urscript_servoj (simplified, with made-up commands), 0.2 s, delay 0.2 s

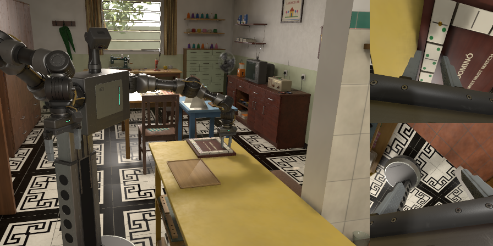R joints -2 128 -1 115 -69 33 122, 353 -540 344, 0 0 -100, 0 -100 0, 110. L joints 86 44 -126 42 -60 25 -137, 570 596 32, 0 0 -100, -79 -61 0, 38. Torso joints 803. Base. Camera 1114 -1291 734, -39 88 -28, 91 41 2
right: servoj([-0.0332, 2.2362, -0.0106, 2.0061, -1.2092, 0.5735, 2.1207])
right: rq_move(0)
left: servoj([1.5048, 0.7671, -2.1939, 0.7287, -1.0518, 0.4434, -2.3921])
left: rq_move(166)
set_torso([0.803])
set_base([0.000, 0.000, 0.0000])

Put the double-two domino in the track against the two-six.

right: servoj([-0.0310, 2.2359, -0.0115, 2.0075, -1.2098, 0.5732, 2.1210])
left: servoj([1.6600, 0.8730, -2.1570, 0.9613, -1.1645, 0.3350, -2.3476])
set_base([0.000, 0.000, -0.0001])
